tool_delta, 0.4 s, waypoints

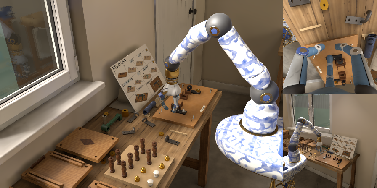R 119 792 1305, 0 100 1, -33 -1 94, 32, tips 0 -24 147, 21 12 146, -21 12 147. Base. Camera 893, -2 47 88, 100 5 0

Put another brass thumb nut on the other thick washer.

R576440517501500429499t500501500i500500500m500500500 B500500500
